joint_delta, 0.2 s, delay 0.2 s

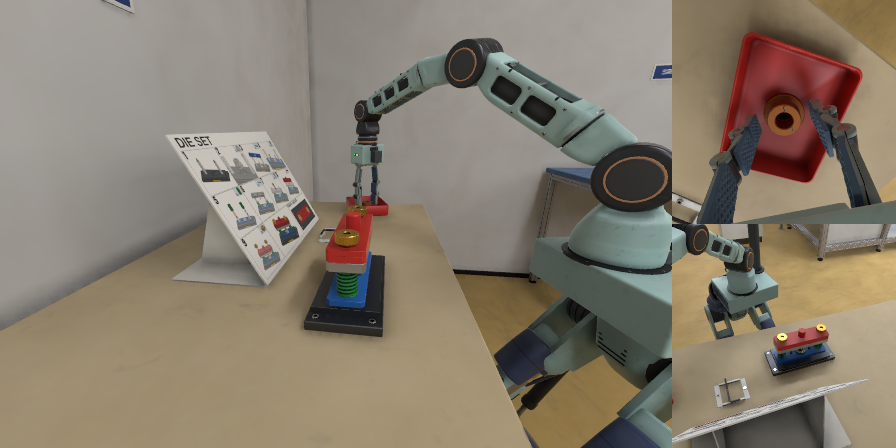R joints 49 49 -13 61 10 71 -5, 392 -522 39, 0 0 -100, -82 -57 0, 60. Torso joints 254. Base. Camera 565 467 272, -7 -95 -30, -100 7 -1

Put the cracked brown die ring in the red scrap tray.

R492428493525490547502540
